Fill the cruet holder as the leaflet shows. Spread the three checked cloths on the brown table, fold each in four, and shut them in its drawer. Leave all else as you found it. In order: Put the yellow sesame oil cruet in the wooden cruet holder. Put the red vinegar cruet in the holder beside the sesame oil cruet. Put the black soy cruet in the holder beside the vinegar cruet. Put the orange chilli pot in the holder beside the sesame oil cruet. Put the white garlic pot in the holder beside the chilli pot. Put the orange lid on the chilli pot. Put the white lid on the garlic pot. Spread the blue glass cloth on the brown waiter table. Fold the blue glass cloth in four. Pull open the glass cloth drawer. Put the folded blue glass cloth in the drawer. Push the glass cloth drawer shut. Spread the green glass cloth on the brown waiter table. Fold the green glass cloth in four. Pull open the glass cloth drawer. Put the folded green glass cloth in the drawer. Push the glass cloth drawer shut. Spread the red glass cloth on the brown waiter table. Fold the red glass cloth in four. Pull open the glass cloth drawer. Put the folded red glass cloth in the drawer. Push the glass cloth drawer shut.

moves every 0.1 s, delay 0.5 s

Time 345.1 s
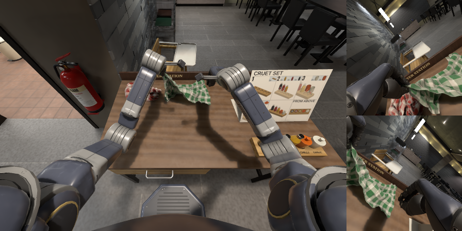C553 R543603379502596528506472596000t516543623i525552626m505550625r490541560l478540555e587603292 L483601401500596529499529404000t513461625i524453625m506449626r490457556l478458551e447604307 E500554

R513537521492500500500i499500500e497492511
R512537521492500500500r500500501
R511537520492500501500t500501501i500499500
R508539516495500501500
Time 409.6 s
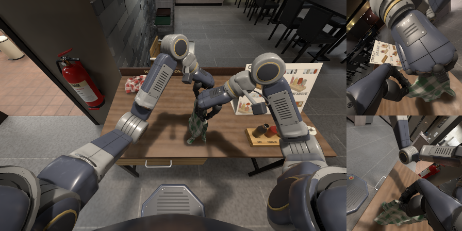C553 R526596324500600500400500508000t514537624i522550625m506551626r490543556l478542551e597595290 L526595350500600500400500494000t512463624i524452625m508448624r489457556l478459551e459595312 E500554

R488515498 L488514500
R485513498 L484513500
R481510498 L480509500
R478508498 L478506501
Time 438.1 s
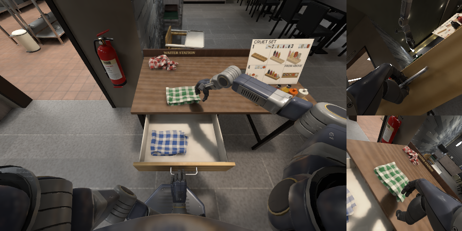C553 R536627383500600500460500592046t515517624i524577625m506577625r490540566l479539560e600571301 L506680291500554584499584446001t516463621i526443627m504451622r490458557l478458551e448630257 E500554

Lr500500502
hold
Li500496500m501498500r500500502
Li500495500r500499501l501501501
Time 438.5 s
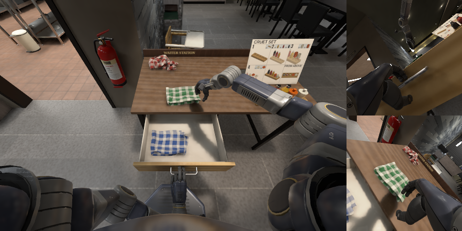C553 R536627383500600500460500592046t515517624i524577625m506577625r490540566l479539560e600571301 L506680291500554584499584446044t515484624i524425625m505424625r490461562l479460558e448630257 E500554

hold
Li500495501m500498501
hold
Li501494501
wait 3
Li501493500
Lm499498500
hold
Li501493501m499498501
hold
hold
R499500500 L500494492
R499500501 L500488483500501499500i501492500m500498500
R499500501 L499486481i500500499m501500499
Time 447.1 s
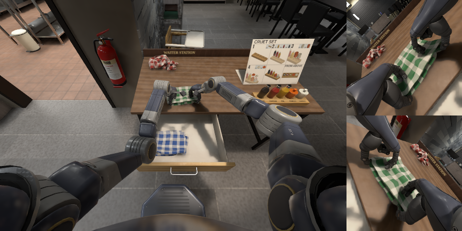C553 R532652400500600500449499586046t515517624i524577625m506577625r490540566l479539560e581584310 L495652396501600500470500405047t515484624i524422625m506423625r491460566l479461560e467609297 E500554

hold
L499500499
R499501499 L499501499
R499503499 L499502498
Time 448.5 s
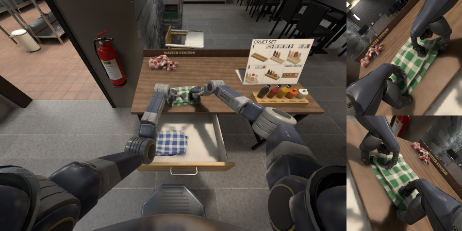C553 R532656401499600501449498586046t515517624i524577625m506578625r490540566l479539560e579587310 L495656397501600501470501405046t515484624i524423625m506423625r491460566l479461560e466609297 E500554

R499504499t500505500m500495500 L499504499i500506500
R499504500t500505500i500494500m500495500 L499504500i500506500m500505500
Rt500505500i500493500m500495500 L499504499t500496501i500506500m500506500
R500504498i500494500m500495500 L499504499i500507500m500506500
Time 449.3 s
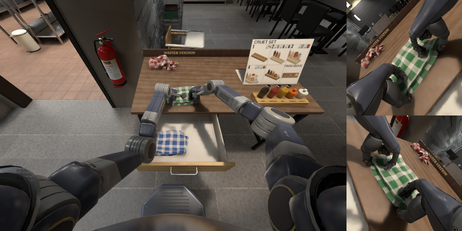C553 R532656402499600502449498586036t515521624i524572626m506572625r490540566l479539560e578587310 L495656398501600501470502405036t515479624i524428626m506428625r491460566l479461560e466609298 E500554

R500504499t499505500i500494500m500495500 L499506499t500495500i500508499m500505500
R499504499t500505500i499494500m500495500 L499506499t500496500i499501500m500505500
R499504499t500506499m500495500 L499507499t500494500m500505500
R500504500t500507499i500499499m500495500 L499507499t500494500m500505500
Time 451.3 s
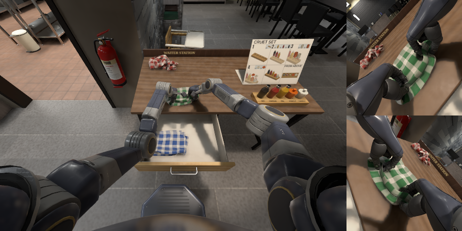C553 R530656404499600501449499586002t515539623i523557624m504554624r490540561l479539555e574586313 L497657401501600501470501405000t514460624i522445624m505448624r490460561l479461555e467605301 E500554

R500481498i498485494r499501499l500501499 L499481499r499499499l500499499
R499483498t503531484 L499482499499500500500l500499499
R499485499r500501499 L499485499r500499499
R500489499t502532484r500502499 L499490499r500499499l500499499
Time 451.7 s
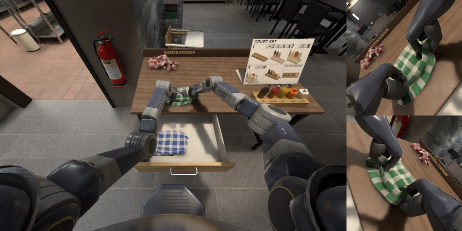C553 R530653403500600500449500586001t515539623i523557624m504554625r490541558l479540552e575585312 L496654400500600500470500405000t514460624i522445624m505448624r491460558l479460553e467606300 E500554

R499493499499500499500 L499494499r500498499
hold
R499498499500500500500i497485494m496483492 L499498499
Rm496483491
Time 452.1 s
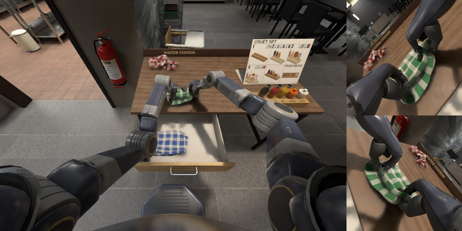C553 R530646403500600500449500586001t518539623i523557624m509554625r490542557l478542551e578582312 L496646400500600499470499405000t514460624i522445624m505448624r490459557l478459551e467605301 E500554

R500499498
hold
hold
hold
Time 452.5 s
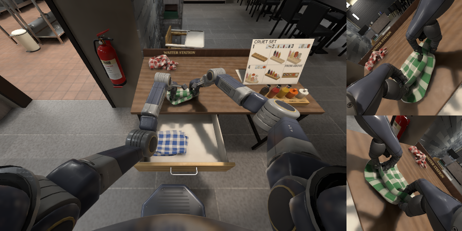C553 R530643403501600499449501586001t518539624i523557625m509554625r490543556l478542551e578580313 L496644400500600499470499405000t514460624i522445624m505448624r490457556l478458551e468604301 E500554

hold
hold
L499500498
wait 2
R500495498 L499495498
R501489498501501500500 L500490498
R502483497e506489502 L501483498501501500500
R502478496500502500500 L502478497
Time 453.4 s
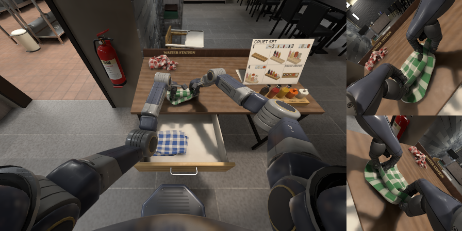C553 R530643403500600499449501586001t516539624i522557625m505554625r490543556l478542551e578580313 L496644400500600499470499405000t514460624i522445624m505448624r490457556l478458551e468604301 E500554

R504474496500502500500 L503474497500501501500
R505472494500502500500 L504473496500502501500
R506472492 L505473494
R507474490500502500500 L506473492501502500500
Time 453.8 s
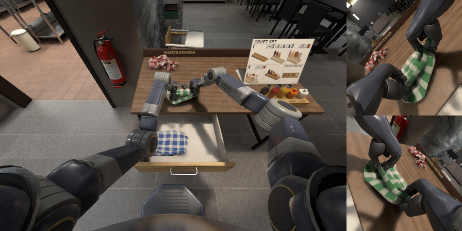C553 R530642403500600499449501586001t516539624i522557625m505554625r490543556l478542551e580580312 L496643400500600499470499405000t514460624i522445624m505448624r490457556l478458551e468604301 E500554

R509475488 L507474490500502500500
R510476485500502500500e516488492 L508476488500502500500
R511479483500502500500e517489490 L510478486500502500500
R511484481500502500500e517493488 L511482484500502500500
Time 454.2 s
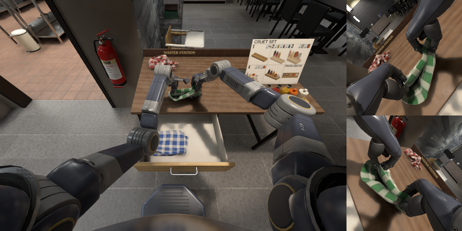C553 R532631402500600500451500587001t516539624i522557625m505554625r490543556l478542551e585574312 L498632399499600500468500405000t514460624i522445624m505448624r490457556l478458551e469602302 E500554

R512489478500502499500e517495487 L511487481500502500500
R512493476e517498485 L512491478500502500500
R513495475500502500500e517498484 L513495476499502500500
R513498474m500483490 L513498475499502500500
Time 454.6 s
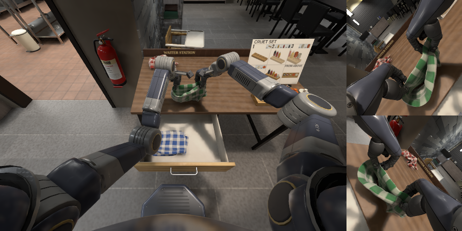C553 R536621398500600500453500588001t516539624i522557625m505554625r490543556l478542551e592569308 L501622396499600500466500406000t514460624i522445624m505448624r490457556l478458551e472600302 E500554

R513499474499501500500 L513499474500502500500
R513500474499502500500 L513500474
R512501474t503533483i498484493 L513502476500502500500
R511503476500501500500 L512503478
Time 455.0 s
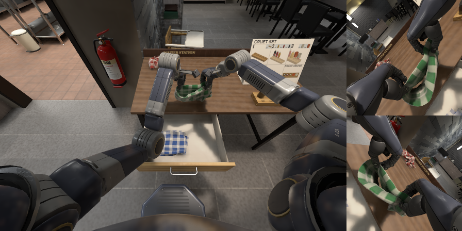C553 R541615388501600501456500590001t516539624i522557625m505554625r490543556l478542551e600567302 L507615387499600501463501407000t514460624i522445624m505448624r490457556l478458551e474602300 E500554

R510506479500501500500e510501483 L509507481499502499500
R507511483500501500500e508503485 L508512484
R505515487 L505517487
R503520490 L503520490
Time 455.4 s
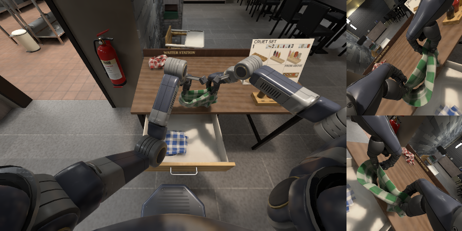C553 R548614377500600500459500591001t516539624i523557625m507554625r490543556l478542551e608567292 L513614376499600501461500408000t514460624i522445624m505448624r490457556l478458551e476606294 E500554

R501524493 L502524494
R501527495499500499500 L501527496
R501528497 L500528496
R500528497e497513497 L499527496
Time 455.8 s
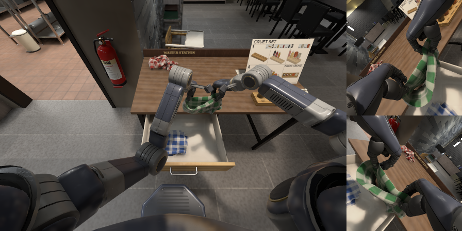C553 R552617368500600501460499592001t517539624i524557625m507554625r490543556l478542551e613569284 L518618368500600500458500409000t514460624i522445624m505448624r490457556l478458551e476610289 E500554

R499525496e497511497 L499524497
R500520497e497510498 L500520497
R500513498e498508498 L500514497
R499508498e499505499 L499508498
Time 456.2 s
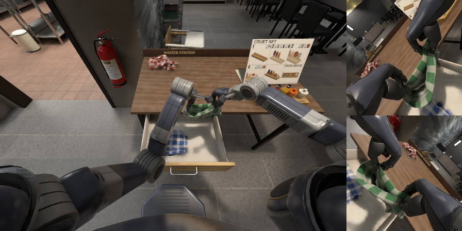C553 R554628365500600500461500592001t517539624i524557625m507554625r490543556l478542551e613575280 L519628366500600500458500409000t514460624i522445624m505448624r490457556l478458551e473615284 E500554

R499503499e499502500 L499503499
R499500499e500501500
R499499499 L499499499501500500500
hold
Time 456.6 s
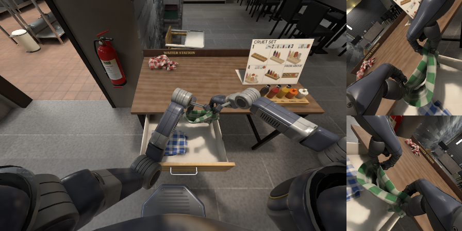C553 R554639364500600500461500592001t517539624i524557625m507554625r490543556l478542551e612581278 L519639365500600500458500409000t514460624i522445624m505448624r490457556l478458551e470618280 E500554

hold
hold
hold
R496499499 L496499500
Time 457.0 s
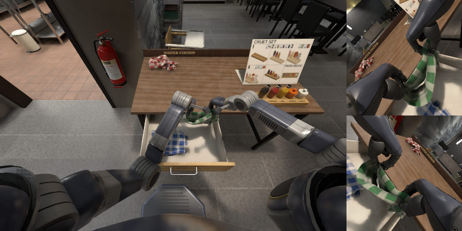C553 R554642364500600500461500592001t517539624i524557625m507554625r490543556l478542551e612582278 L520642364500600500458500409000t514460624i522445624m505448624r490457556l478458551e470619279 E500554

R493499499501500500500 L493499500
R488499499 L488499499
R485500499 L485500499
R485501499 L484502499
R486504499 L486505499
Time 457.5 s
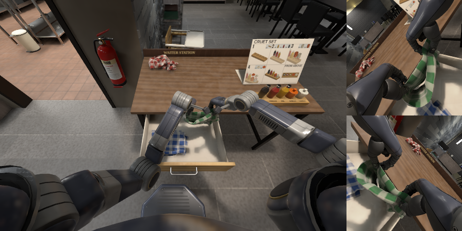C553 R554642364500600500461500592001t517539624i524557625m507554625r490543556l478542551e612582278 L519642364500600501458500409000t514460624i522445624m505448624r490457556l478458551e470619279 E500554

R490509499 L491510499
R494513498e496505502 L495514498
R497516498e497506500 L497516498
R500518497e497508498 L499517498
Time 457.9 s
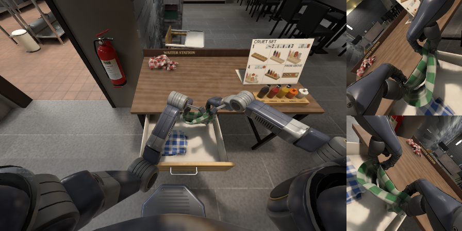C553 R549642364500600500461500592001t517539624i524557625m507554625r490543556l478542551e610583280 L514642364500600501458501409000t514460624i522445624m505448624r490457556l478458551e468620278 E500554

R500517496 L500518496
R501516495 L501516494
R501516492 L501516491
R502514490 L501515489
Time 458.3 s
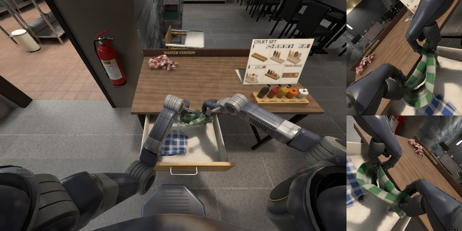C553 R545647364500600501460500592001t517539624i524557625m507554625r490543556l478542551e608586282 L511647364500600501458500409000t514460624i522445624m505448624r490457556l478458551e465622276 E500554

R502513487 L502512488
R502512486 L503511486
R502511485 L503512485
R502511485 L502512484
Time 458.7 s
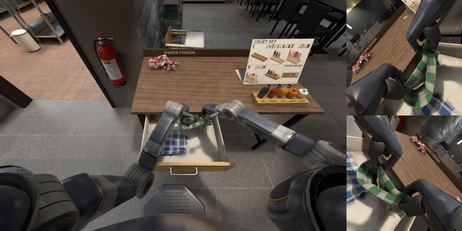C553 R546655362500600500461500592001t517539624i524557625m507554625r490543556l478542551e607589280 L512655363500600500458500409000t514460624i522445624m505448624r490457556l478458551e463623274 E500554

R502512484 L502512485
R502512485 L502512485
R502512485 L502512485
R502512485e501503488 L502511485
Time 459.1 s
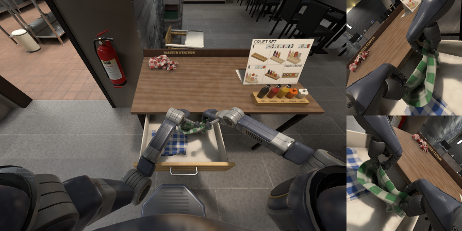C553 R547661357500600501460500592001t517539624i524557625m507554625r490543556l478542551e607593275 L513661357500600501458500409000t514460624i522445624m505448624r490457556l478458551e461625270 E500554

R502511485e501503488 L502512485
R501512485e500505487 L502513485
R501512485 L501513485
R502512485 L501512485
